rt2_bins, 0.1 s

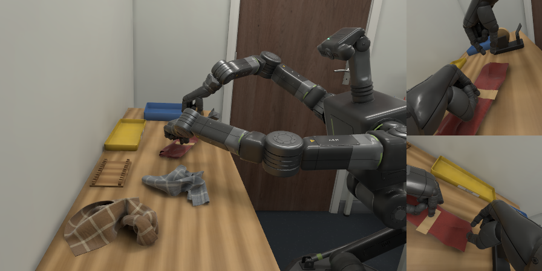R 641 -250 883, 4 0 -100, 96 -29 4, 5, tips 15 32 124, 16 61 126, 7 43 74, -10 40 66, -21 39 59. L 678 -152 822, -7 -46 -88, -41 82 -40, 0, tips 21 -44 80, 18 -48 125, 6 -44 75, -10 -40 66, -22 -38 60. Base. Camera 710 983 1231, -9 -94 -32, -100 8 6

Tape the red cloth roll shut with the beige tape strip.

0 128 128 128 128 128 128 241 128 128 128 128 128 128 128 128 128 128 128 128 128 128 128 129 128 129 128 128 128 255 128 128 128 128 128 128 128 128 128 128 128 128 128 128 128 128 128 128
